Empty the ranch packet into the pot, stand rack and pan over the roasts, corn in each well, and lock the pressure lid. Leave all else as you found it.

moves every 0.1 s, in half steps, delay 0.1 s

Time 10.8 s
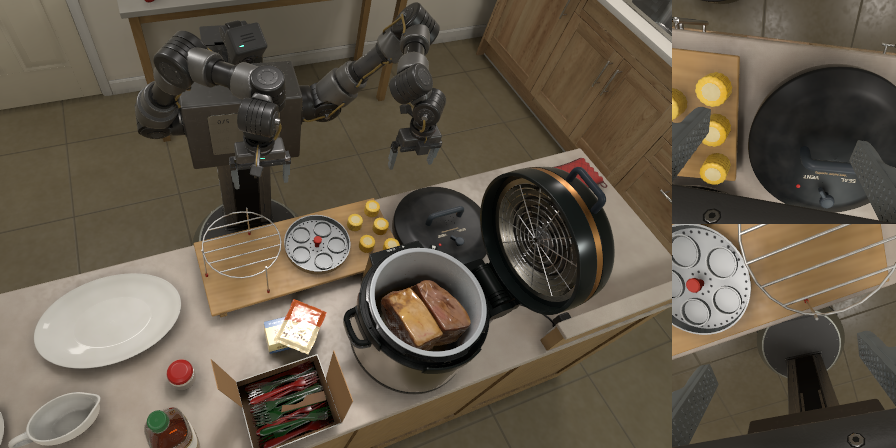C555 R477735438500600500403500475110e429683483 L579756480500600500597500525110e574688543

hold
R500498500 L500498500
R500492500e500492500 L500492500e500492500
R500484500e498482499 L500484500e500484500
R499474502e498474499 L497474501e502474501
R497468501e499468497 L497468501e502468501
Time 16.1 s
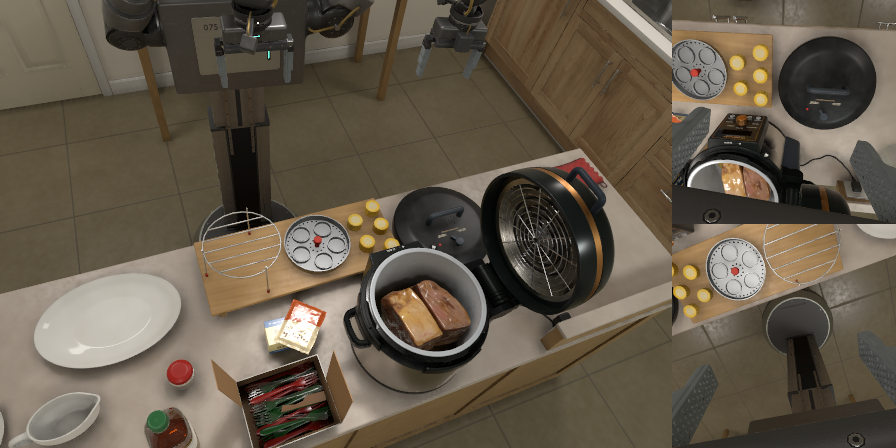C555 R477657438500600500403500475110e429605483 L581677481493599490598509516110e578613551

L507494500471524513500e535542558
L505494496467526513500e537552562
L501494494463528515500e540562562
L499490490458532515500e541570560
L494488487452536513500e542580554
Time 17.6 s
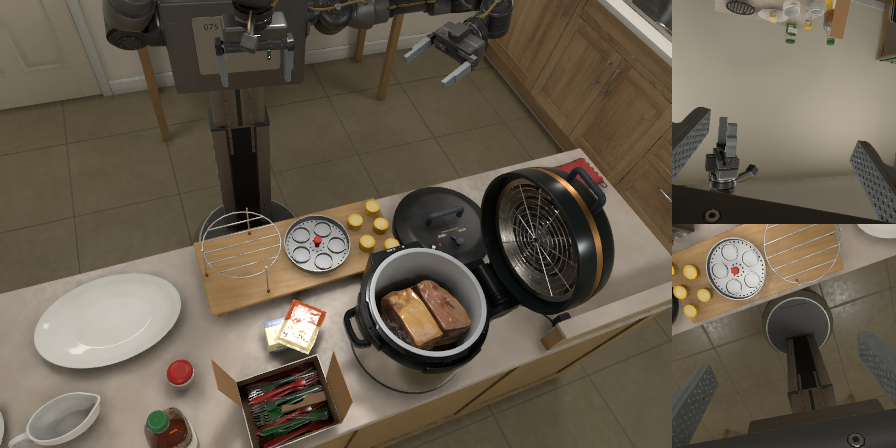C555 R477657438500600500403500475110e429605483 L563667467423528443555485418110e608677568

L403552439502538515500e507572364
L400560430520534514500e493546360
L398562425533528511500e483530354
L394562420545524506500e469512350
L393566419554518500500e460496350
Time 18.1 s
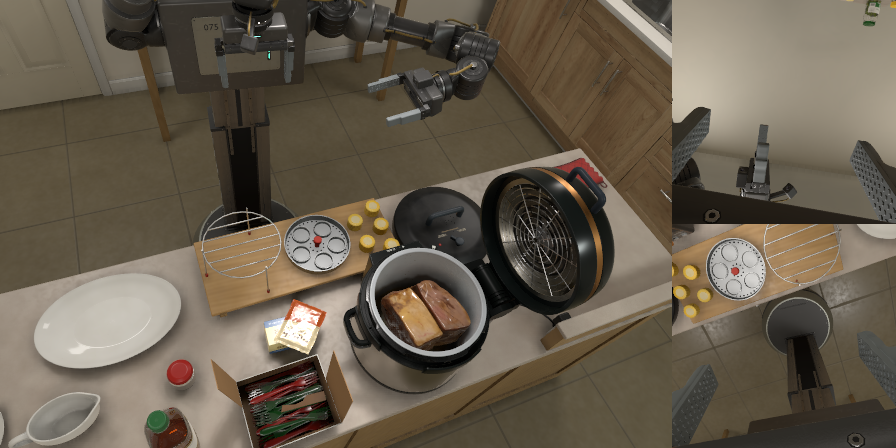C555 R477657438500600500403500475110e429605483 L538680450406518473527496404110e609694532

L392566423557514490500e449476357
L391570429558510481500e438464362
L397570442556506473500e432450377
L405570452552502464500e423436388
L419568460547500456500e418424397
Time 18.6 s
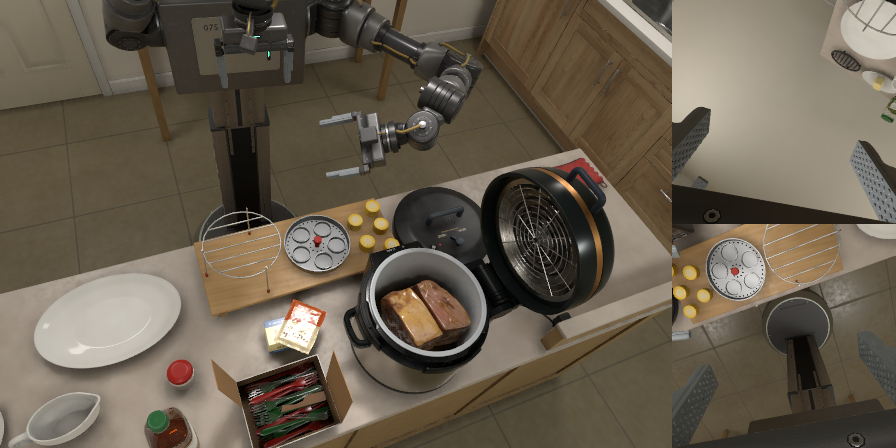C555 R477657438500600500403500475110e429605483 L510698431406535499517542411110e594688495

L435566468542496450500e408422409
L454558472534492448500e411418427
L472552474528488447500e411420442
L488544474522484443500e405416452
L502532473515480444500e408422463
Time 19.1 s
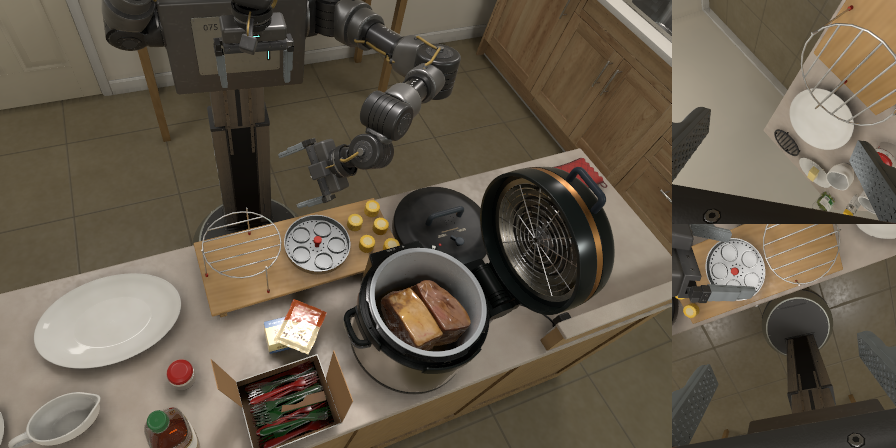C555 R477657438500600500403500475110e429605483 L495714422429569513544558431110e571667473

L513518471510480445500e409426473
L522506471505478449500e415432482
L528498473500478453500e420438489
L533490473498480457500e426446495
L533482476496480460500e431454498
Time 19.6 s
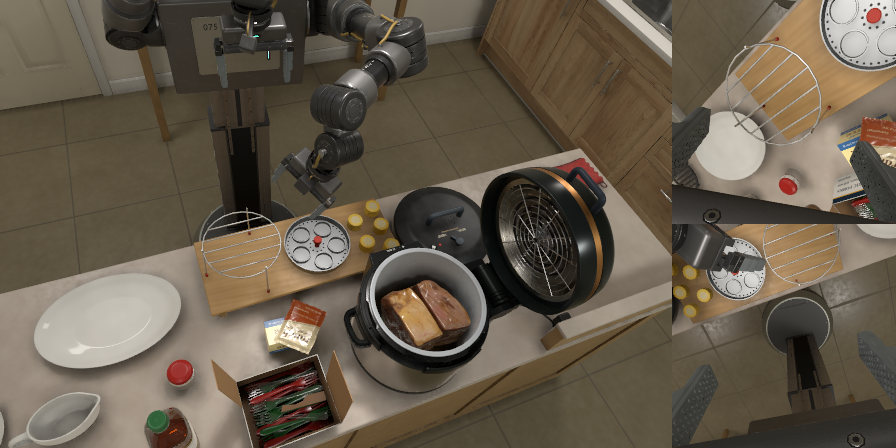C555 R477657438500600500403500475110e429605483 L499719415465593511578535448110e548649466

L530478478495480466500e440458503
L527476479493482470500
L524476484494486475500
L519478488494490480500
L515484490495492485500
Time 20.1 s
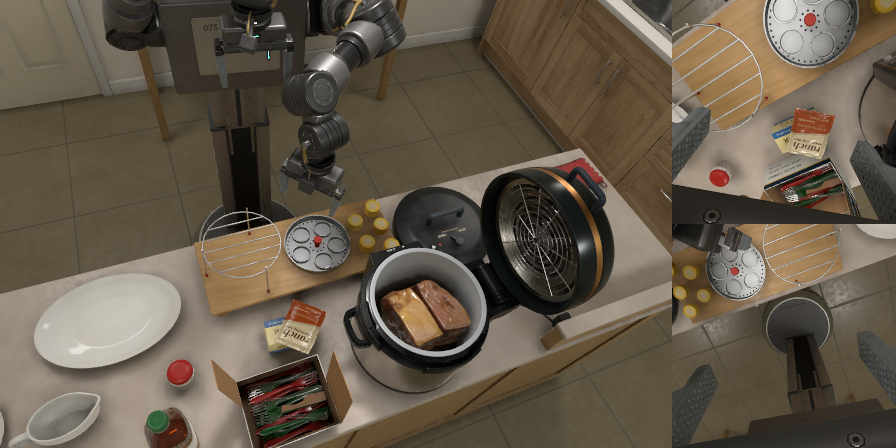C555 R477657438500600500403500475110e430605484 L506713409493600503592507461110e533639466

L509488494
L504494498499498497500
hold
hold
hold
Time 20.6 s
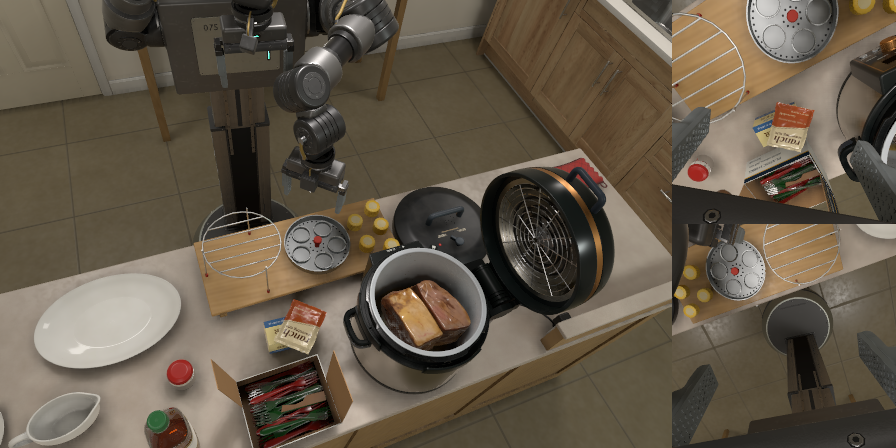C555 R477657438500600500403500475110e430605484 L508711408500600500594500465110e530637467

Re491494499
Re483490501 L500500500
Re481488505
hold
hold
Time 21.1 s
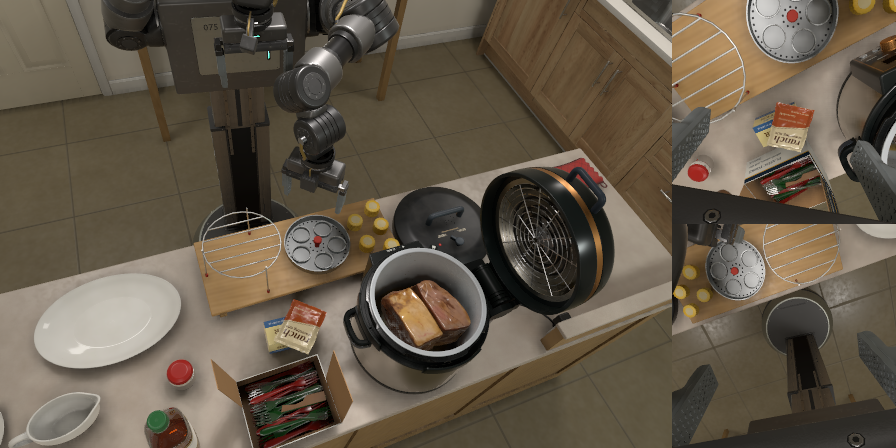C555 R477657438500600500403500475110e427604484 L508711408500600500594500465110e530637467

hold
B501500500
B509500500
B523500500
B534500500
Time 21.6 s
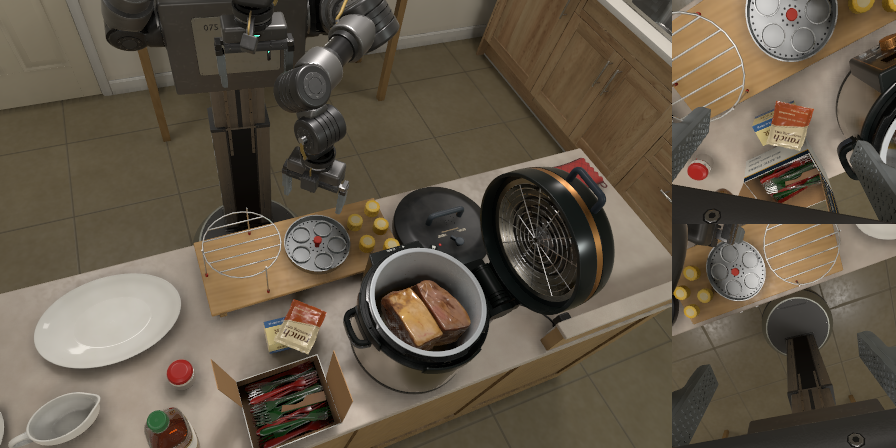C555 R477656437500600500403500475110e427603483 L509710406500600500594500465110e530637465

B535500500
B527500500
hold
hold
hold
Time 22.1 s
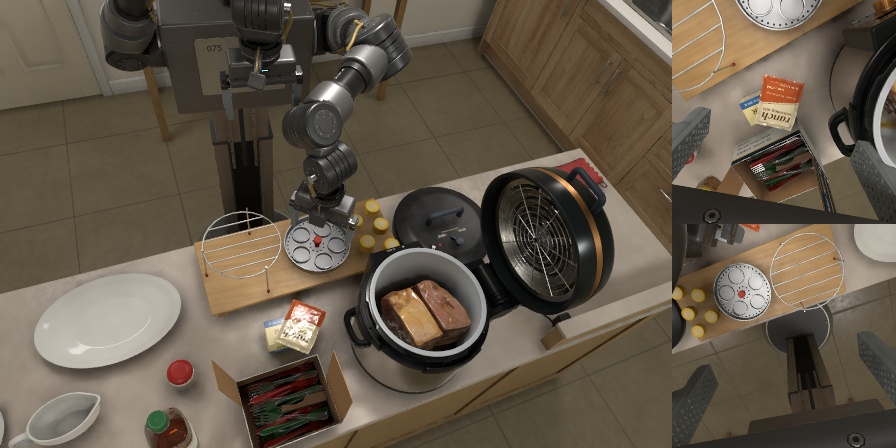C555 R482658417499600502403500475110e430603469 L513713388499600502594501465110e533637452

hold
hold
hold
hold
hold
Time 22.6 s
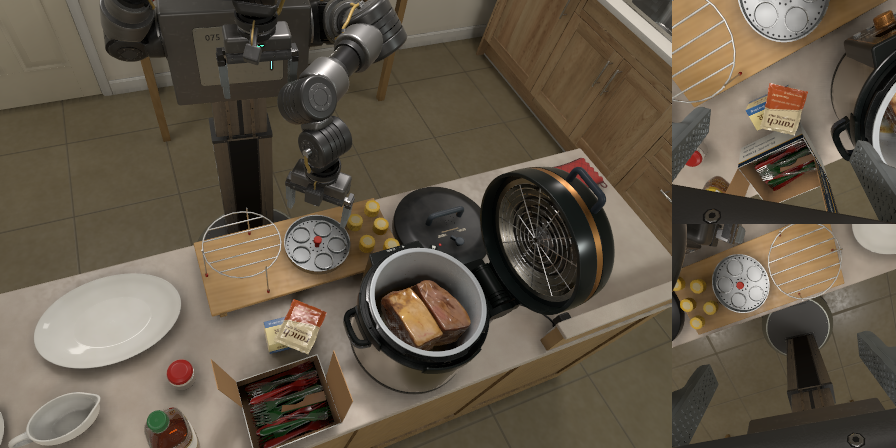C555 R479655428500600499403500475110e430603470 L511709397500600499594500465110e534637453

hold
hold
R485498517497498498495 L495502516
R469504512497496498480 L494518513496500500500e509508496
R450520486496492495500 L496548495e514514497
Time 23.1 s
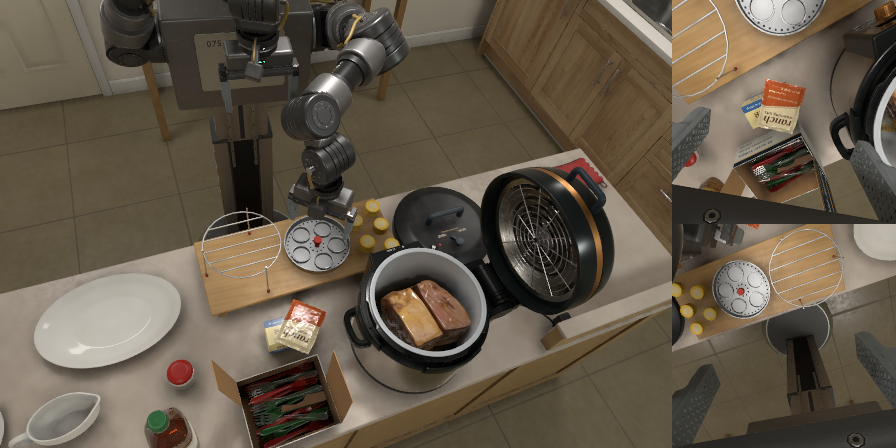C555 R479658423500600499403500475099e429603468 L512712393500600500594500465110e533638451

R435536461497488493483 L498576476497500501500e516528489
R427542451495486492500 L499604467496500502500e522552478
R427540458495486492494 L499618467493500503500e524568472
R445526479494488494500 L499620478493500503500
R467512496e452512471 L500614484492500502500
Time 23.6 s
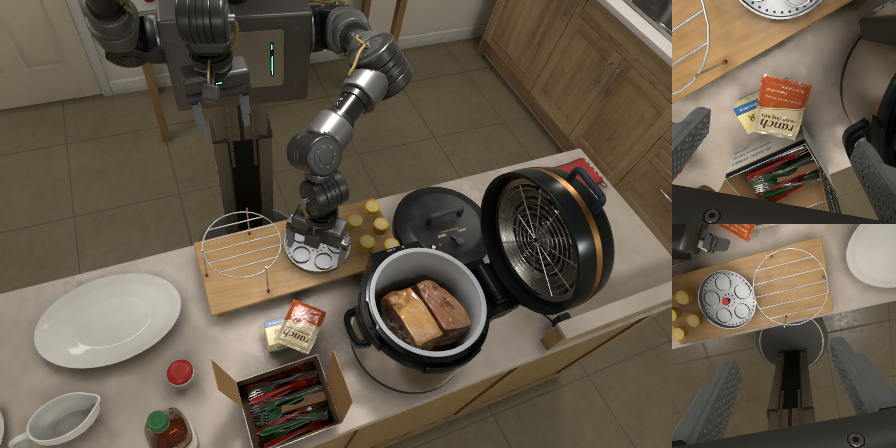C555 R462667414507600496407505464070e404602455 L512736387499600497594500465110e538648447

R487502506498496499500e477510479 L500618484492500502500
L502620478492500502500
L500624472493500503500
L499620471493500503500
L497606477492500502500
